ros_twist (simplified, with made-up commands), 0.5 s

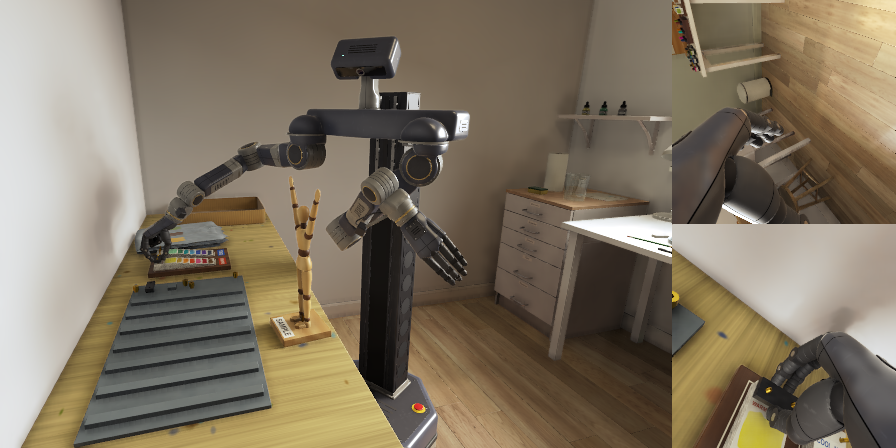R 455 -537 56, 2 -2 -100, 84 -54 3, 17, tips 14 31 124, 24 63 125, 6 63 125, -10 42 56, -22 41 51. L 199 341 186, -70 29 -65, -58 -76 29, 96, tips 15 12 123, 21 -106 124, 4 -106 125, -13 -107 122, -28 -104 102. Base. Camera 1054 718 533, -74 -61 -27, -64 77 1

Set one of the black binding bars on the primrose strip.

right_twist: {linear: {x: 0.000, y: 0.000, z: -0.007}, angular: {x: 0.00, y: 0.00, z: 0.00}}
right_gripper: {position: 0.003}
right_thumb: {thumb_x: -0.001, thumb_y: -0.020, thumb_z: 0.006}
right_index: {index_x: 0.001, index_y: 0.009, index_z: 0.003}
right_middle: {middle_x: 0.000, middle_y: 0.008, middle_z: 0.003}
right_ring: {ring_x: 0.000, ring_y: 0.000, ring_z: 0.000}
right_little: {little_x: 0.000, little_y: 0.000, little_z: 0.000}
left_twist: {linear: {x: -0.001, y: 0.001, z: 0.000}, angular: {x: 0.00, y: 0.00, z: 0.00}}
left_gripper: {position: 0.096}
left_thumb: {thumb_x: 0.000, thumb_y: 0.000, thumb_z: 0.000}
left_index: {index_x: 0.000, index_y: 0.000, index_z: 0.000}
left_middle: {middle_x: 0.000, middle_y: 0.000, middle_z: 0.000}
left_ring: {ring_x: 0.000, ring_y: 0.000, ring_z: 0.000}
left_little: {little_x: 0.000, little_y: 0.000, little_z: 0.000}
cmd_vel: {linear: {x: 0.000, y: 0.000}, angular: {z: 0.000}}
